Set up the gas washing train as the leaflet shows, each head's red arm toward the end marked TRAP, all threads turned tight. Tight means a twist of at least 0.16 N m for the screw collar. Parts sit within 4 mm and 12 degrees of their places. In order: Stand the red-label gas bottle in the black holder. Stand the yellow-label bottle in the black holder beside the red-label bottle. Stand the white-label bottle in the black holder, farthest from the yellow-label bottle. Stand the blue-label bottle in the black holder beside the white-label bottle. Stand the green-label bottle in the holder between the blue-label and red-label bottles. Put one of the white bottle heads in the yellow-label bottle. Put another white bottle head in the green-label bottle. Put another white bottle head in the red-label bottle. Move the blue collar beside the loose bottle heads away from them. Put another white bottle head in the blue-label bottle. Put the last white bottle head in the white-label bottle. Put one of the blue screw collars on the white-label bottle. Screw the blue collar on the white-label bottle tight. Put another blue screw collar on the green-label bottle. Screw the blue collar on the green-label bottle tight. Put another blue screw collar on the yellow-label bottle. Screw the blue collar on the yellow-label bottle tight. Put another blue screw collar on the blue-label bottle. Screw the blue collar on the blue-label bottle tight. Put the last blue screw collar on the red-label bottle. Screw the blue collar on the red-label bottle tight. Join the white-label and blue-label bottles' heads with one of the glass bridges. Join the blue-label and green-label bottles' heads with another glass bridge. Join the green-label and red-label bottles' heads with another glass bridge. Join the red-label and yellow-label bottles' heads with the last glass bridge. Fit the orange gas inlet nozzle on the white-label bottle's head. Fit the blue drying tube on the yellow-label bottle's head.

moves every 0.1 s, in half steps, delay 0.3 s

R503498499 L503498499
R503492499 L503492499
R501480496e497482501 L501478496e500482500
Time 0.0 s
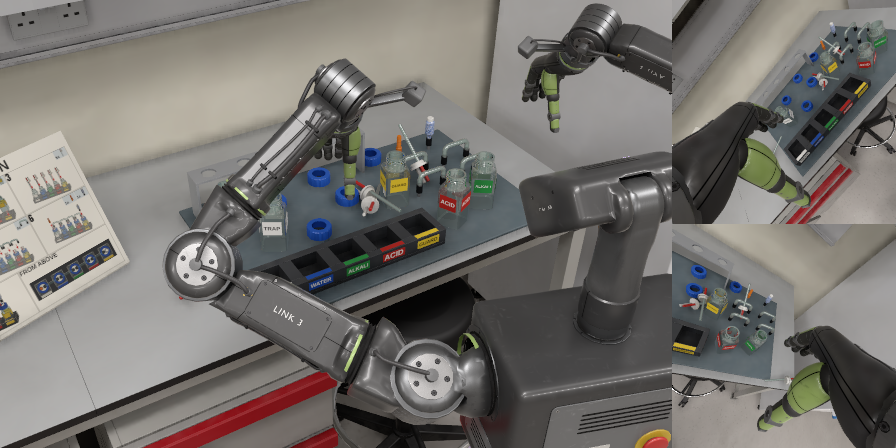C537 R590674563500600500479500598096t515488623i521606624m504606625r487607622l472604602e659645498 L500667504501600500520500402096t515512623i521394624m504394625r487393622l472396602e456662440

R501464496e499466502 L501462496e500466500
R501456496e499458502 L503456499e500458500
R503464499e499462502 L503464499e500462500
R503476499e499476502 L503476497e498476499
hold
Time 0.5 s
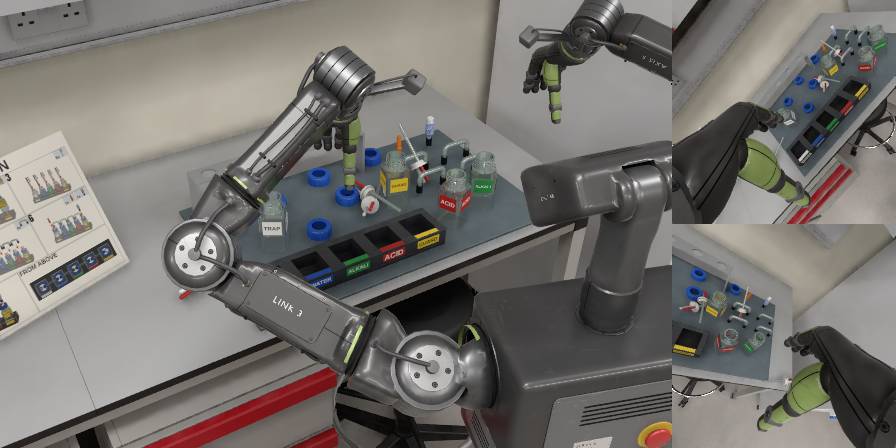C537 R590668563500600500479500598096t515488623i521606624m504606625r487607622l472604602e658641498 L500661504501600500520500402096t515512623i521394624m504394625r487393622l472396602e457657440

hold
hold
hold
hold
B502500501
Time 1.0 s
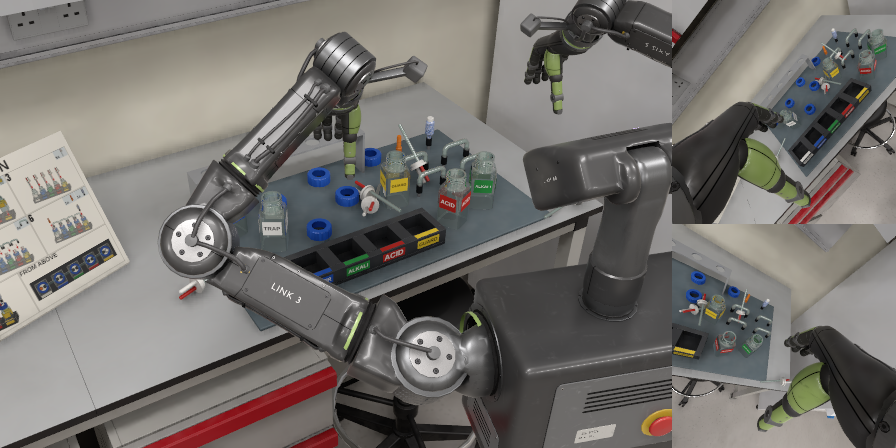C537 R590665563500600500479500598096t515488623i521606624m504606625r487607622l472604602e659636498 L500658504501600500520500402096t515512623i521394624m504394625r487393622l472396602e456652440

B508499506
B517499512
L500500506 B526498519
B534498525
B541498530
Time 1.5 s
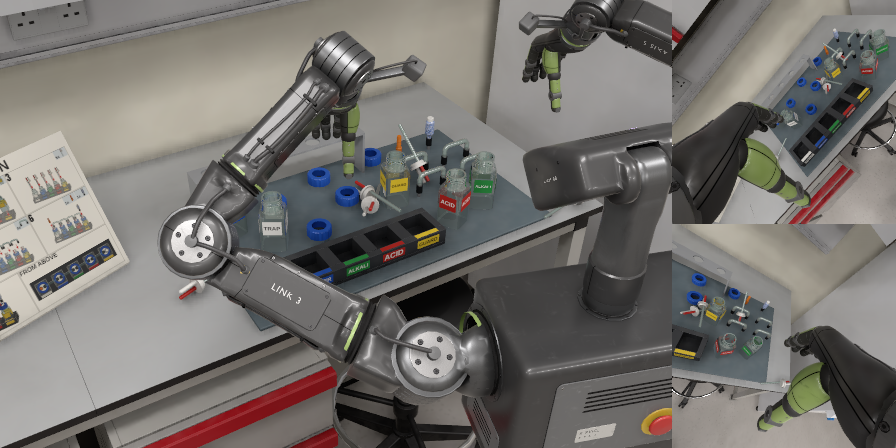C537 R589664564500600500478500598096t515488623i521606624m504606625r487607622l472604602e658636500 L499657504501600501522501402096t515512623i521394624m504394625r487393622l472396602e456652440

B547498533
B551497536
B553498538
B553498538
B551498536
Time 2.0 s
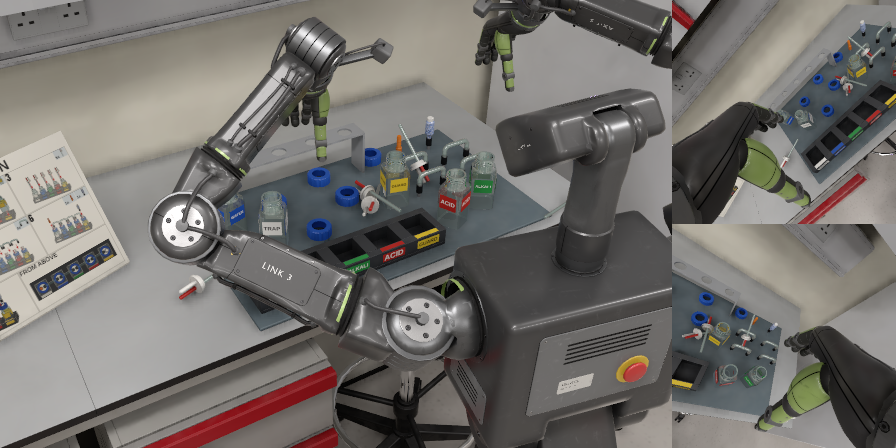C537 R569665586500600500468500595096t515488623i521606624m504606625r487607622l472604602e646636526 L486657517501600500532500405096t515512623i521394624m504394625r487393622l472396602e451652447

B547498534
B543498531
B536498526
B528498521
B520498514
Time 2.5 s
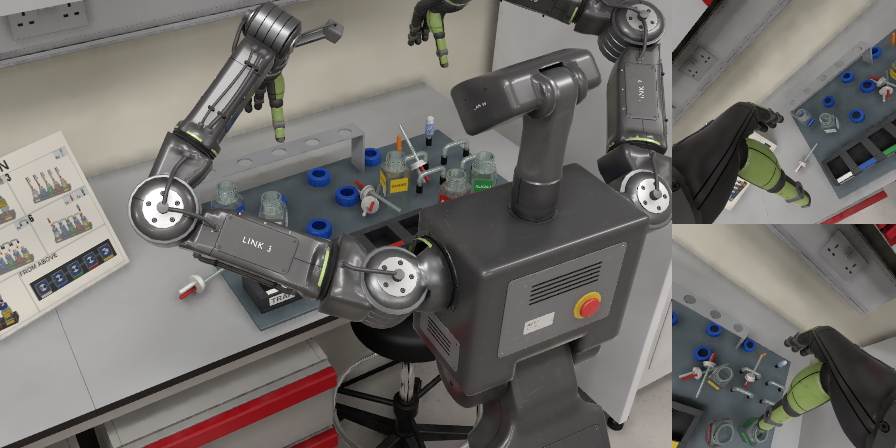C537 R540665610500600500455500589096t515488623i521606624m504606625r487607622l472604602e625636561 L467658531501600500545500411096t515512623i521394624m504394625r487393622l472396602e443652456

B511499507
hold
hold
hold
hold
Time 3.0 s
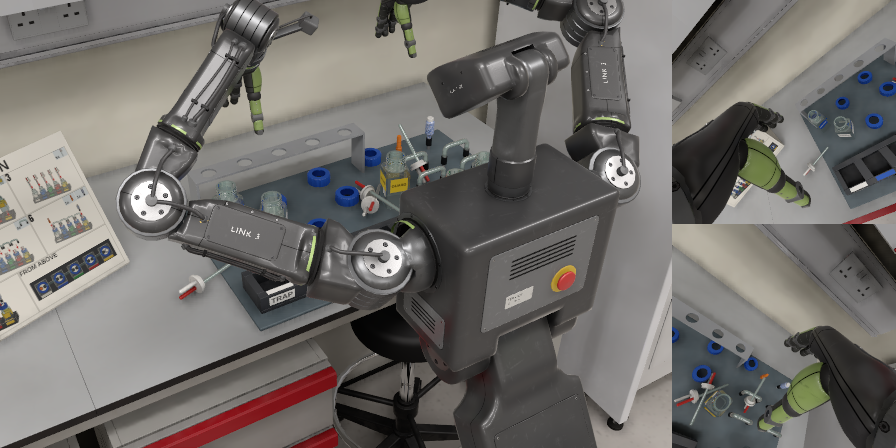C537 R527665619500600500450500587096t515488623i521606624m504606625r487607622l472604602e613636578 L459657535501600501550500413096t515512623i521394624m504394625r487393622l472396602e438652460

hold
hold
hold
hold
hold
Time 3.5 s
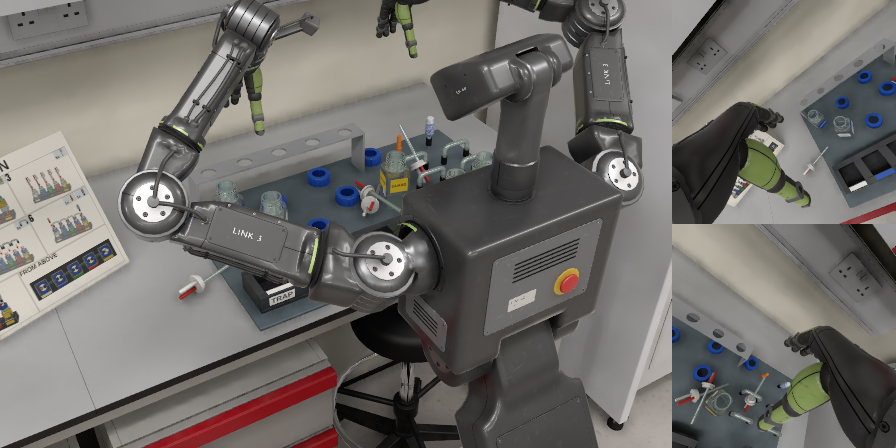C537 R527665619500600500450500587096t515488623i521606624m504606625r487607622l472604602e612636578 L459657535501600501550500413096t515512623i521394624m504394625r487393622l472396602e438652460

R504498498 L504498498
Li501500500r500508501l500501501
Li502500500m501500500r500538496l502520507
Lm502500500r502563471l505552498
Li502500500r502553450l507562471
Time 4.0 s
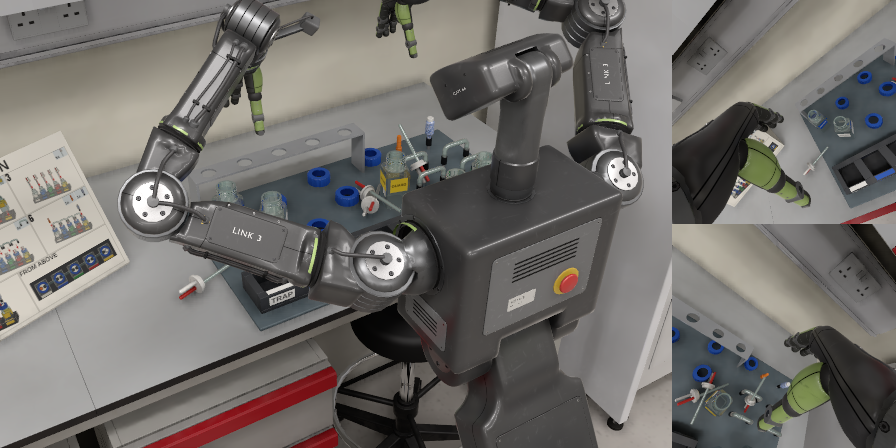C537 R527664618500600500450500587096t515488623i521606624m504606625r487607622l472604602e612636578 L460657535501600501550500413096t515512623i521394624m504394625r487393622l472396602e438652460

Lr502526452l505540452
Lr501504474l502513464
Ll500500483
Lr500499497
Lr500500498l500499497
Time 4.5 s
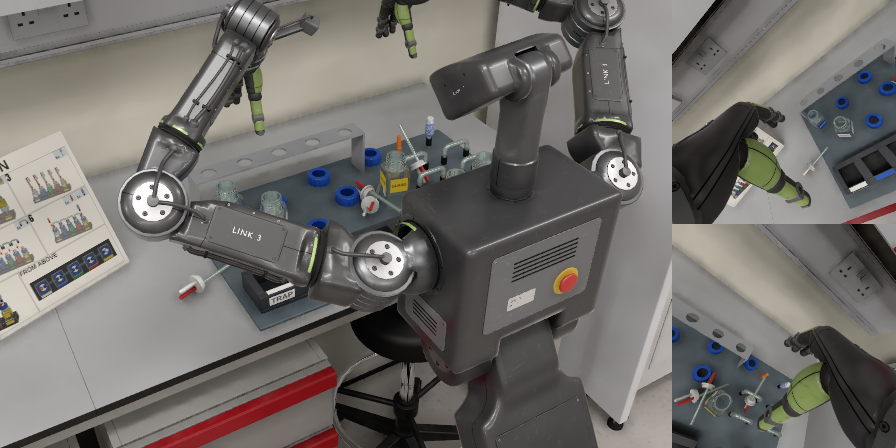C537 R527665619500600500450500587096t515488623i521606624m504606625r487607622l472604602e612636578 L459658535501600501550500413096t515512623i524395624m506394625r489460571l479462569e438652460

Ri501500500r500492501l500499501
Ri502500500m501500500r500462496l502480507
Rm502500500r502437471l505448498
Ri502500500m502500500r502447450l507438471 Ll501500500
Rr502475452l505460452
Rl502487464
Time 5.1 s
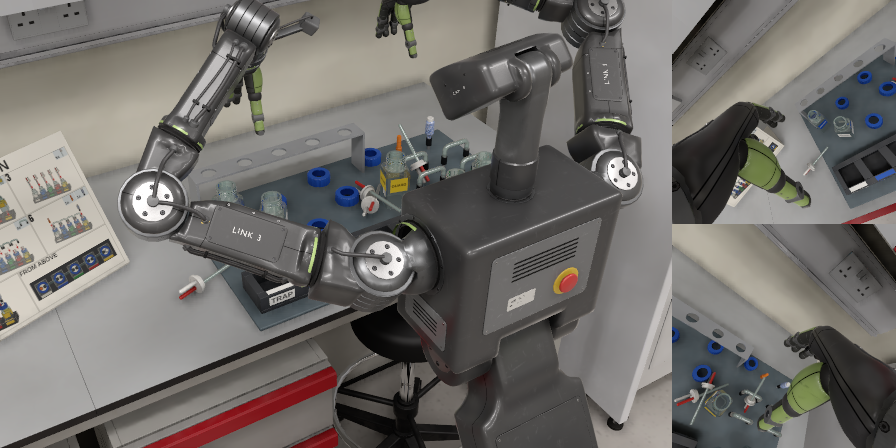C537 R527665619500600500450500587096t515488623i522605624m504606625r487592623l472599605e612636578 L459658535501600501550500413096t515512623i524395624m506394625r490460566l478461560e438652460

Rr501500492l500500483
Rr501500498
R501498498r500500498l500501497
R499500494498500503500
R494504488492498507500
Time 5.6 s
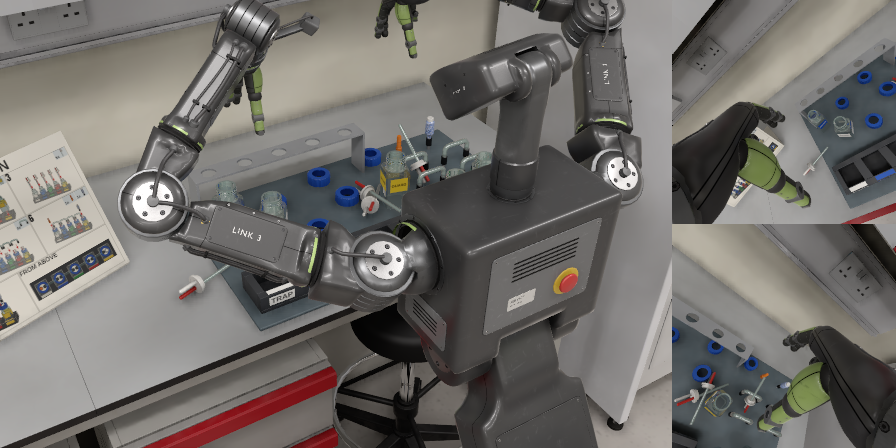C537 R527665619500600500450500587096t515488623i524605624m506606625r490540568l478538563e612636578 L459658535501600501550500413096t515512623i524395624m506394625r490460566l479461560e438652460

R490506483487498511500
R485508477484498515500l501500500e504508505
R480508470479498519500e506508505
R476508462473498523500e507514508
R470506456468500526500e507518510
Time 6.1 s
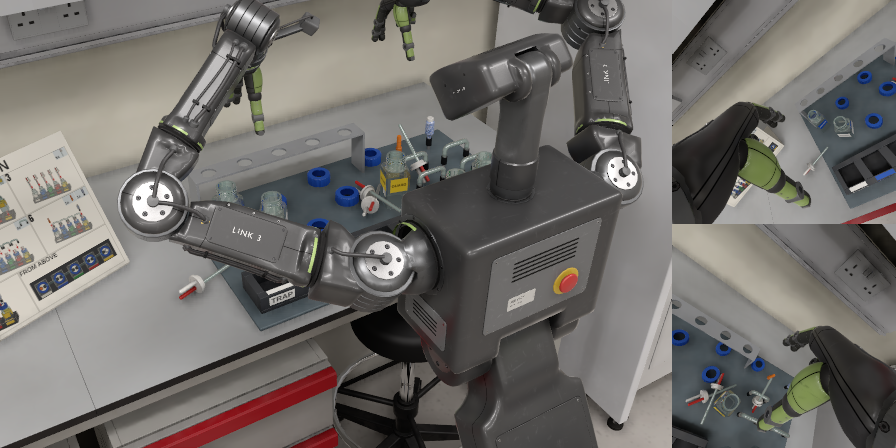C537 R525666616496600494449503586096t515488623i524605624m506606625r490540566l478539560e613637579 L459658535501600501550500413096t515512623i524395624m506394625r490460566l479461560e438652460

R470502450462500532500e512520511
R469494447455502534500e514524511
R470486443449504535500e513526512
R471476441444506538500e516528512
R476464442438506541500e518530513
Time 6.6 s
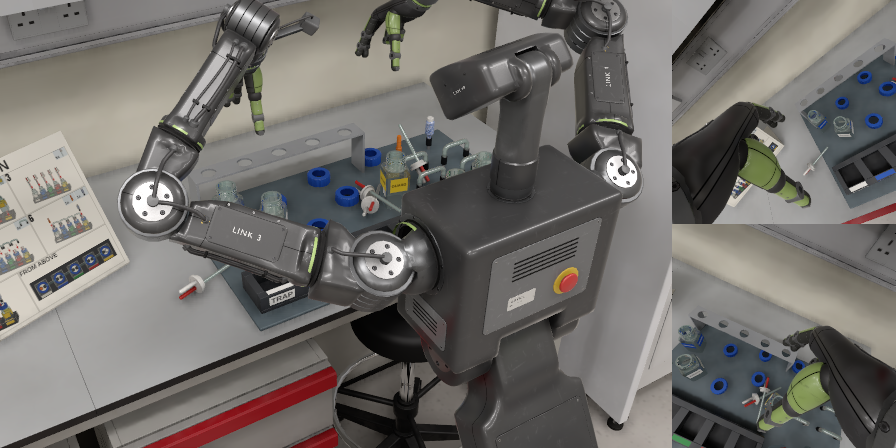C537 R517667605474591468447514584096t515488623i524605624m506606625r490540566l479539560e615641580 L459657535501600501550500413096t515512623i524395624m506394625r490460566l479461560e438652460

R481452449432508539500e521534513
R485438457426512540500e522534511
R494432468420514538500e523536509
R503424482414514536500e527536507
R512418501407514536500e527538507
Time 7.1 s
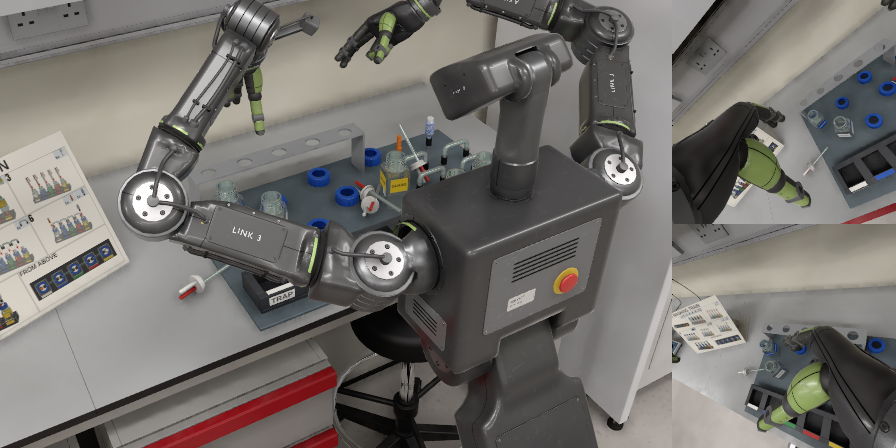C537 R508658589445547431442538572096t515488623i524605624m506606625r490540566l479539560e620648583 L460657535501600501550500413096t515512623i524395624m506394625r490460566l479461560e438652460

R522416521403516533500e528538506
R534420542400518531500e533538502 L501498498
R547422562397520531500e538538498
R562430581392520532500e541536495
R574446595390520531500e547534490
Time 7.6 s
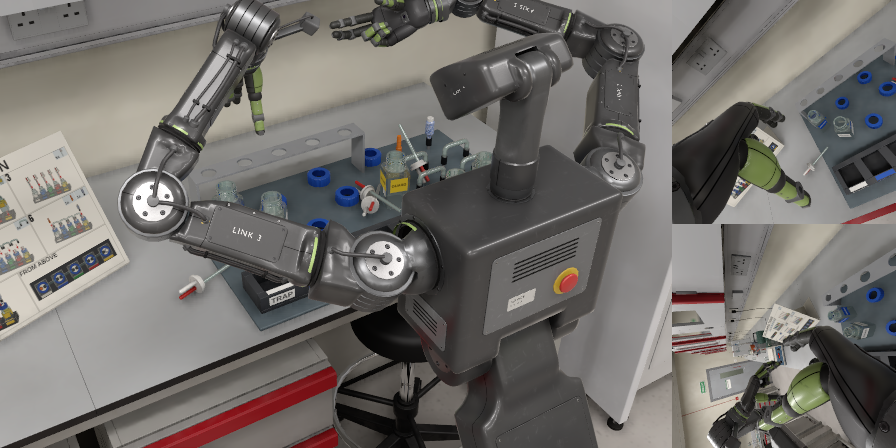C537 R508634587432466436433565536096t515488623i524605624m506606625r490540566l479539560e628657585 L460657535501600501550500413096t515512623i524395624m506394625r490460566l479461560e438652460

R584466602389520530500e551532485
R590492601387520529500
R590520594388516524500
R589542581391514524500
R585562563392514522500e549526474
